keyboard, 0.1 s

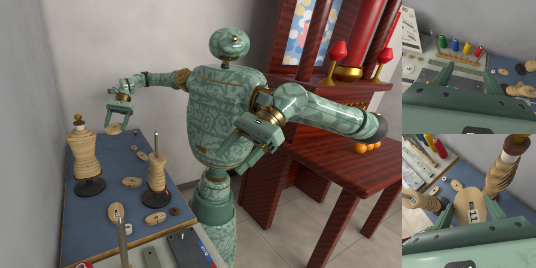R -360 386 853, -10 75 -65, -99 -3 12, 70. L 88 247 405, -66 65 -39, -52 -1 86, 67. Base. Camera 1485, 3 42 91, 100 -8 0

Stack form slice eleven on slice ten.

R> d17 r13 s11 q3 x4
